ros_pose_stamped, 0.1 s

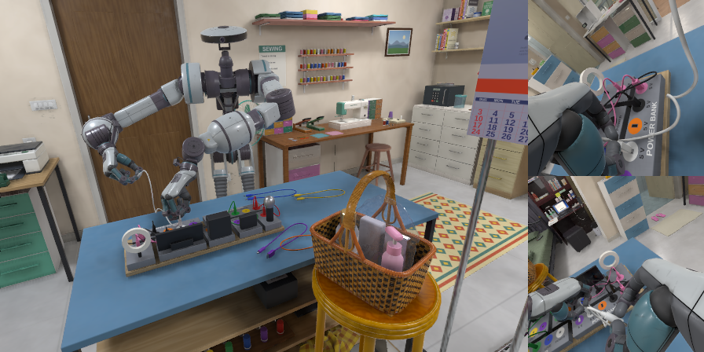R 676 -404 194, 13 79 -60, 92 -32 -22, 0, tips 24 44 134, 27 69 135, 9 56 79. L 815 -256 77, 16 10 -98, -78 62 -6, 0, tips 24 -49 133, 27 -70 135, 9 -56 79. Base. Camera 1792 -115 576, -92 16 -35, 19 98 -4
right_pose: {position: {x: 0.6756, y: -0.4043, z: 0.1939}, orientation: {x: -0.756, y: -0.480, z: -0.295, w: 0.333}}
right_gripper: {position: 0.0000}
right_thumb: {thumb_x: 0.0244, thumb_y: 0.0443, thumb_z: 0.1335}
right_index: {index_x: 0.0273, index_y: 0.0688, index_z: 0.1352}
right_middle: {middle_x: 0.0087, middle_y: 0.0559, middle_z: 0.0787}
left_pose: {position: {x: 0.8154, y: -0.2555, z: 0.0773}, orientation: {x: -0.435, y: 0.896, z: 0.010, w: 0.092}}
left_gripper: {position: 0.0000}
left_thumb: {thumb_x: 0.0242, thumb_y: -0.0491, thumb_z: 0.1333}
left_index: {index_x: 0.0272, index_y: -0.0698, index_z: 0.1354}
left_middle: {middle_x: 0.0088, middle_y: -0.0558, middle_z: 0.0788}
base: {forward: 0.0000, left: 0.0000, turn_left: 0.000}

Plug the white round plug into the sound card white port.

right_pose: {position: {x: 0.6757, y: -0.4046, z: 0.1941}, orientation: {x: -0.756, y: -0.480, z: -0.295, w: 0.333}}
right_gripper: {position: 0.0002}
right_thumb: {thumb_x: 0.0254, thumb_y: 0.0501, thumb_z: 0.1315}
right_index: {index_x: 0.0283, index_y: 0.0622, index_z: 0.1312}
right_middle: {middle_x: 0.0088, middle_y: 0.0560, middle_z: 0.0786}
left_pose: {position: {x: 0.8154, y: -0.2555, z: 0.0744}, orientation: {x: -0.435, y: 0.896, z: 0.011, w: 0.092}}
left_gripper: {position: 0.0005}
left_thumb: {thumb_x: 0.0253, thumb_y: -0.0560, thumb_z: 0.1302}
left_index: {index_x: 0.0283, index_y: -0.0628, index_z: 0.1323}
left_middle: {middle_x: 0.0088, middle_y: -0.0560, middle_z: 0.0795}
